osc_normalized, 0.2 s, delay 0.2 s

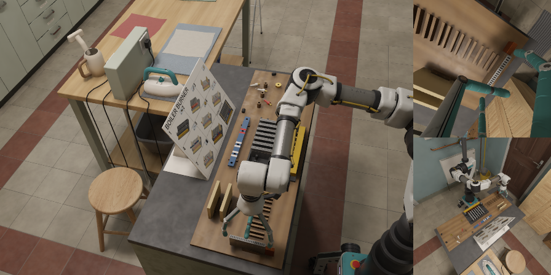R 546 133 82, 0 0 -100, 12 99 0, 133, tips 0 53 154, 72 41 199, -72 41 200. Base. Camera 486 730 1202, 19 -64 -74, -98 -20 -7

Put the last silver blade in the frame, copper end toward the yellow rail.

[0.001, -0.002, -0.008, 0.000, 0.000, 0.000, -0.52, 0.000, 0.000, 0.000, 0.000, 0.000, 0.000, 0.000, 0.000, 0.000, 0.000, 0.000, 0.000]
